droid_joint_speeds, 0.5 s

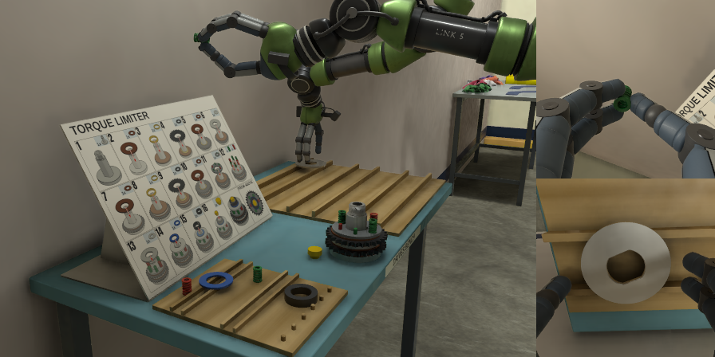R joints 1 22 55 -41 -78 -84, 583 -302 56, 0 0 -100, -3 100 0, 95, tips 0 -57 145, 12 56 147, -12 56 147. L joints 8 -29 130 -5 -42 22, 496 319 378, 92 37 15, 22 -17 -96, 3, tips 0 11 145, 12 -9 146, -12 -8 146. Torso joints 838. Base. Camera 14 1018 392, 46 -85 -28, -88 -47 0

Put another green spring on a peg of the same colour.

[0.00, 0.00, 0.00, 0.00, 0.00, 0.00, 0.25, 0.000, 0.000, 0.000, 0.000, 0.000, 0.000, 0.000, 0.000, 0.000, -0.03, -0.05, 0.02, 0.05, 0.02, 0.55, 1.00, 0.000, 0.000, 0.000, 0.000, 0.000, 0.000, 0.000, 0.000, 0.000, 0.000, 0.000, 0.000, 0.000]
